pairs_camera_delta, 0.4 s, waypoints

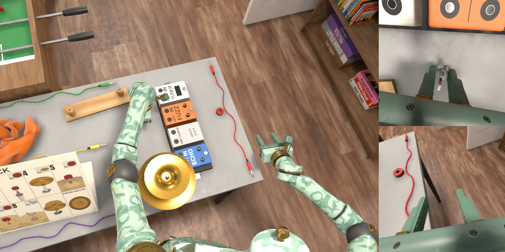R 302 45 1230, -19 -55 82, 98 -14 13, 50. L -179 -35 1258, -9 37 93, 12 93 -35, 21. Base. Camera 1204, 8 -37 -93

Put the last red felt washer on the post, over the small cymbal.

R: position x=+0 y=+0 z=+0 | L: position x=+33 y=+0 z=-65 rotation rx=+3.2 ry=+10.5 rz=+25.9 grip=-20 | base forward=+0 left=+0 turn_left=+0.0
